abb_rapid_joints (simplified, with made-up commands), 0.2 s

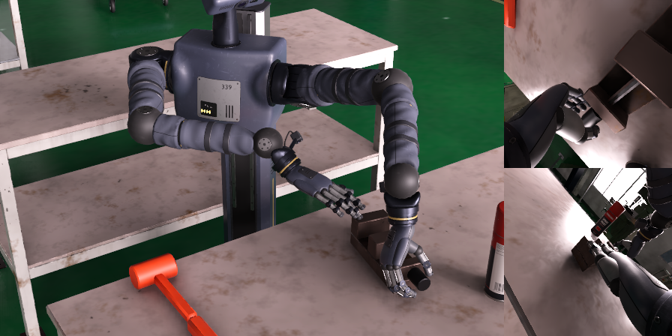R joints 86 -20 -91 74 -115 41 -154, 387 368 50, 7 24 -97, 20 95 25, 24, tips 56 104 74, 26 143 98, 3 144 111, -18 145 98, -40 123 85. L joints -56 127 28 58 120 -57 -70, 575 614 52, -7 64 -76, -56 61 56, 40, tips 15 -20 124, 21 -75 126, 4 -75 126, -13 -75 122, -28 -78 109. Torso joints 600. Camera 1952 731 1064, -83 -29 -48, -32 95 -2
T_ROB_R: MoveAbsJ [86.3,-20.3,-90.9,74.2,-114.6,41.1,-154.1], v10, fine, tool0;
T_ROB_R: g_MoveTo 24.4;
T_ROB_R: Set_thumb [56.0,103.8,74.3];
T_ROB_R: Set_index [26.1,142.8,97.6];
T_ROB_R: Set_middle [2.9,143.7,111.1];
T_ROB_R: Set_ring [-17.5,144.6,97.5];
T_ROB_R: Set_little [-39.7,122.7,85.0];
T_ROB_L: MoveAbsJ [-56.4,126.8,28.2,57.6,119.6,-57.1,-69.6], v10, fine, tool0;
T_ROB_L: g_MoveTo 39.9;
T_ROB_L: Set_thumb [15.5,-19.7,124.5];
T_ROB_L: Set_index [21.3,-74.5,125.7];
T_ROB_L: Set_middle [4.1,-74.7,125.7];
T_ROB_L: Set_ring [-12.9,-74.7,121.9];
T_ROB_L: Set_little [-27.7,-77.6,109.5];
Set_torso [600.2];

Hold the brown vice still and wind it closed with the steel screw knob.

T_ROB_R: MoveAbsJ [85.7,-21.4,-91.0,72.6,-113.1,41.1,-155.4], v40, fine, tool0;
T_ROB_R: g_MoveTo 22.4;
T_ROB_R: Set_thumb [56.0,103.9,74.2];
T_ROB_R: Set_index [26.2,142.7,97.6];
T_ROB_R: Set_middle [3.9,139.7,114.1];
T_ROB_R: Set_ring [-17.6,144.9,96.9];
T_ROB_R: Set_little [-39.8,122.6,84.8];
T_ROB_L: MoveAbsJ [-60.7,138.0,21.3,54.6,113.6,-61.6,-63.7], v300, fine, tool0;
T_ROB_L: g_MoveTo 31.0;
T_ROB_L: Set_thumb [15.5,-25.7,123.5];
T_ROB_L: Set_index [21.3,-70.5,124.7];
T_ROB_L: Set_middle [4.1,-72.7,124.7];
T_ROB_L: Set_ring [-12.9,-68.7,121.9];
T_ROB_L: Set_little [-27.7,-70.4,108.7];
